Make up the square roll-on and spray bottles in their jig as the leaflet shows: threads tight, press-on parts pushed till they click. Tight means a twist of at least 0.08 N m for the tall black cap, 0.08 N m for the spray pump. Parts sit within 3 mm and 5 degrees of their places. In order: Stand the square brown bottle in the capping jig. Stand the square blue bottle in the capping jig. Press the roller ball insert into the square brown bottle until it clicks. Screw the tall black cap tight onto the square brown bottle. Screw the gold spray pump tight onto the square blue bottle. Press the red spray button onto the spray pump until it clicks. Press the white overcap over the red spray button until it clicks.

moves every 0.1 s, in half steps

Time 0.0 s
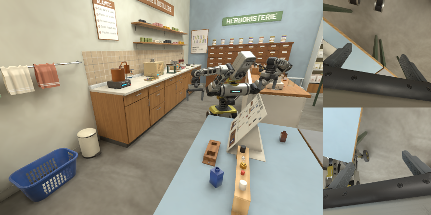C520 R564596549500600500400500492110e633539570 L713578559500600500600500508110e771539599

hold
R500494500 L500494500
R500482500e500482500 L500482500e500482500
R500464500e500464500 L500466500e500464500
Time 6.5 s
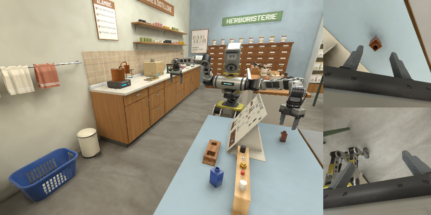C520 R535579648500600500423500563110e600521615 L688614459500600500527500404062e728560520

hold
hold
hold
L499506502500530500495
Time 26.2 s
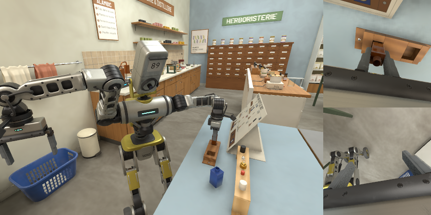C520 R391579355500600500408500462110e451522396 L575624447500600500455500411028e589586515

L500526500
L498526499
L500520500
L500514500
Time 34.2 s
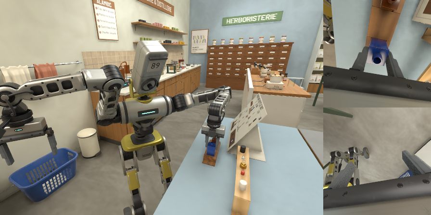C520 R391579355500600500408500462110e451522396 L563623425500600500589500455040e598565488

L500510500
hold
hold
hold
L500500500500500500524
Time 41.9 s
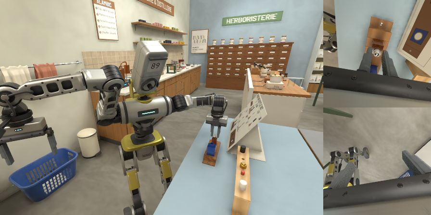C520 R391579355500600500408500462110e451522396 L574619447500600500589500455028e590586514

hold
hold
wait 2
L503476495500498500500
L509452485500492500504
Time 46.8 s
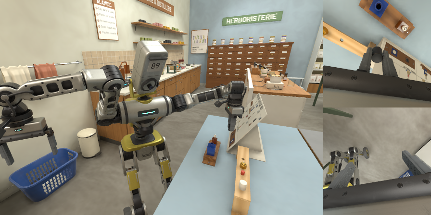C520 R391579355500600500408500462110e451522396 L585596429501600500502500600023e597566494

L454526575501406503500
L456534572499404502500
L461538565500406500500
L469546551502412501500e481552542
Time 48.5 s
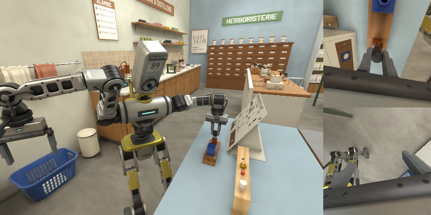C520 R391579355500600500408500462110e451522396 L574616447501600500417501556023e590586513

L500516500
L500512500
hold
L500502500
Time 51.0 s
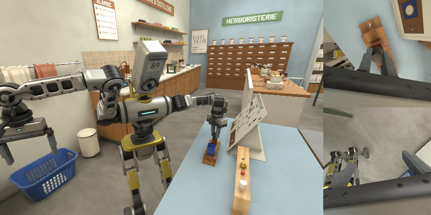C520 R391579355500600500408500462110e451522396 L574619447500600500537500407023e590585514

L501502498500610500500
L501502498500610500500
L500502500498610499500
L500502500498610499500e498508503
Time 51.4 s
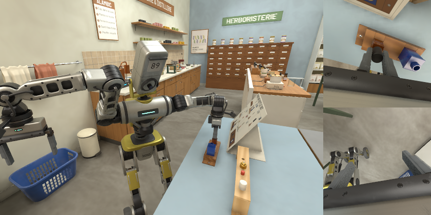C520 R391579355500600500408500462110e451522396 L574620447500600500456500410023e590585514

L501502498500610500500
L501502498500610500500
L501502498500608500500
L500502500500608500500e499506497
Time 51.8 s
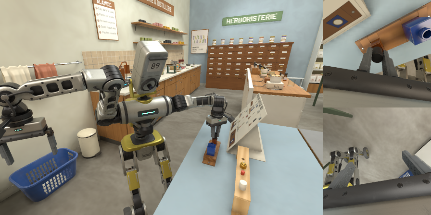C520 R391579355500600500408500462110e451522396 L574620447500600500404500471023e590585514

L500502500500602500510
L500502500499564502506
L500502500500524500500
hold
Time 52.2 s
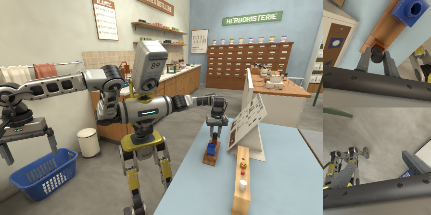C520 R391579355500600500408500462110e451522396 L574620447500600500401500510029e590586514

hold
hold
L501498498500452500500
L501496498500406500500
L500498500500390500500e501504503
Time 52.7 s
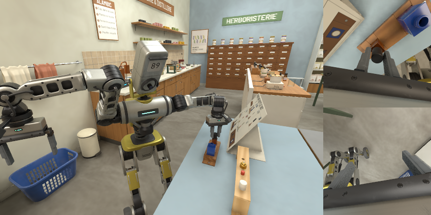C520 R391579355500600500408500462110e451522396 L575619447500600500403500476029e590585514

L500500500500390500500
L500500500500390500500
L500500500500390500500
L500500500500388500500e500504500
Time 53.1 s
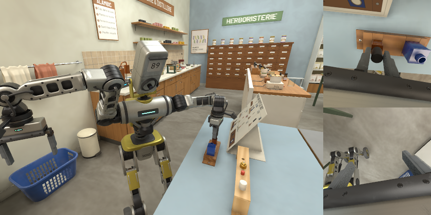C520 R391579355500600500408500462110e451522396 L575619447500600500443500418029e590585514

L500500500500388500500
L500500500500390500500
L499500502500390500500
L500500500500388500500e500504500
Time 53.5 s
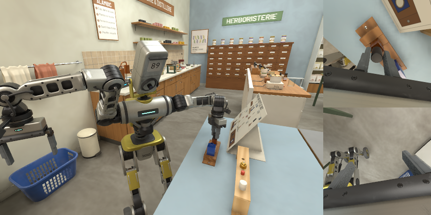C520 R391579355500600500408500462110e451522396 L575619447500600500534500406029e590585514

L500500500500388500500
L500500500500390500500
L500500500500390500500
L500500500500390500500e500500500
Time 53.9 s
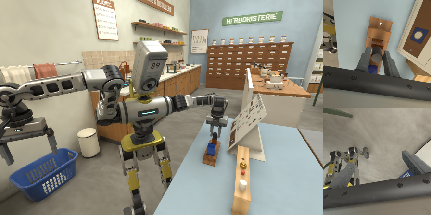C520 R391579355500600500408500462110e451522396 L575619447500600500588500452029e590585514

L500500500500390500500
L500500500500388500500
L498500499500388500500e501500498
L500500500500390500500
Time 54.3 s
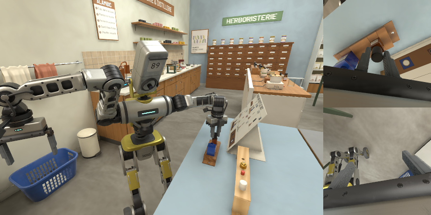C520 R391579355500600500408500462110e451522396 L574619447500600500590500543029e590584514

L500500500500390500500
L500500500499388502500e499504502
L500500500499388502500
L500500500500390500500
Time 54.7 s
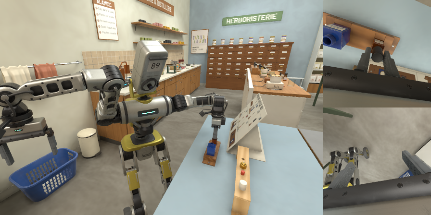C520 R391579355500600500408500462110e451522396 L574619447500600500528500596029e590585514

L500500500500390500500
L500500500500390500500e500502500
L500500500500396500500
L500500500500434500500
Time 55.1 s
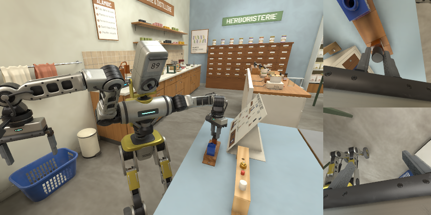C520 R391579355500600500408500462110e451522396 L574619447500600500458500591029e590584514

hold
hold
L500500500500500500488
hold
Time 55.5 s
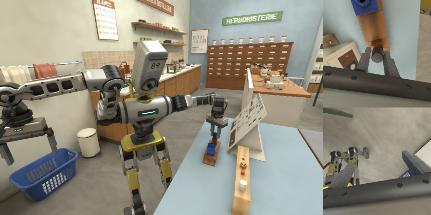C520 R391579355500600500408500462110e451522396 L574619447500600500441500581029e590584514

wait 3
L500500500500500500493
hold
hold
L500500500500548500500
L500500500500594500500e500504500
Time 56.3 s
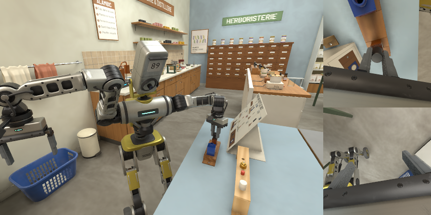C520 R391579355500600500408500462110e451522396 L574619447500600500453500588023e590584514

L500500500500610500500
L500500500500610500500
L500502500500610500500e500504500
L501500498500610500500
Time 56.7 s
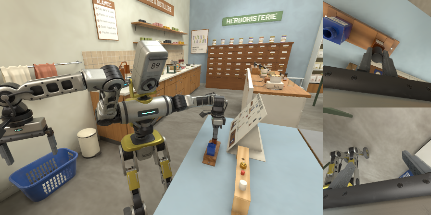C520 R391579355500600500408500462110e451522396 L574619447500600500533500594023e590585514

L501500498500610500500
L501500498498612499500
L500500500498612499500e499506502
L500500500498610499500
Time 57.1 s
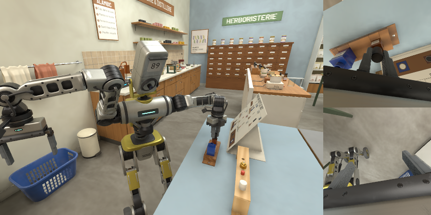C520 R391579355500600500408500462110e451522396 L574620447500600500588500548023e590585514

L500500500500610500500
L501500498500612500500
L501502498498612499500e499506502
L500500500498610499500
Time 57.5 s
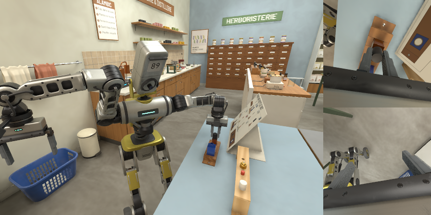C520 R391579355500600500408500462110e451522396 L574620447500600500590501457023e590585514

L500500500498610499500
L501502498500612500500e501506498
L501500498500612500500
L501500498498610499500
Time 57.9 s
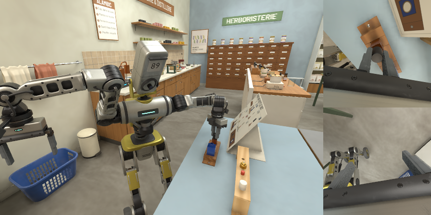C520 R391579355500600500408500462110e451522396 L574620447499600501529501404023e590585514

L500500500498610499500
L500500500498612499500
L501500498498612499500e499504502
L501500498500610500500
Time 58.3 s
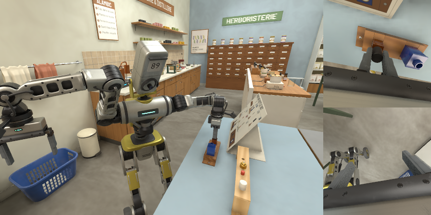C520 R391579355500600500408500462110e451522396 L574620447500600500448500415023e590585514

L501500498500610500500
L500500500498612499500e498506503
L500500500497612501500
L500500500500604500510
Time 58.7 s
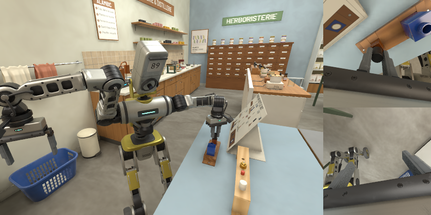C520 R391579355500600500408500462110e451522396 L574620447500600500402500481023e590585514

L500500500500564500506e500504500
L500500500500522500500
hold
L500502500500500500500
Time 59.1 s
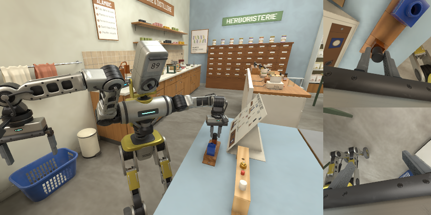C520 R391579355500600500408500462110e451522396 L575620447500600500401500510029e590586514

hold
hold
hold
L500498500500454500500
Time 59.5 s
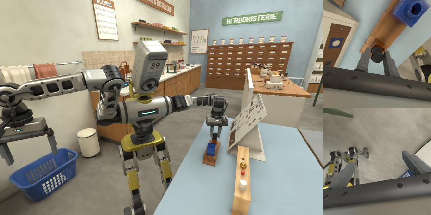C520 R391579355500600500408500462110e451522396 L574620447500600500400500506029e590586514

L500498500500406500500
L500500500500390500500e500500500
L500500500500390500500
L500500500500390500500
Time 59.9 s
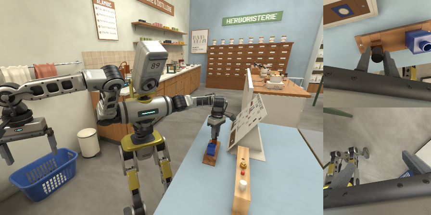C520 R391579355500600500408500462110e451522396 L575620447500600500428500431029e590585514

L500500500500388500500e500502500
L500500500500388500500
L500500500500390500500
L498500499500390500500e501500498
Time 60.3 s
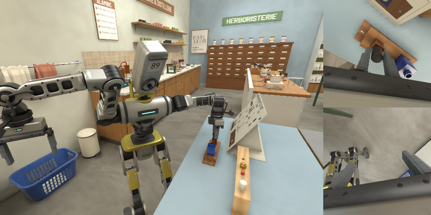C520 R391579355500600500408500462110e451522396 L575620447500600500492500400029e590585514

L500500500500390500500
L500500500500388500500
L500500500500388500500
L500500500500390500500e500500500
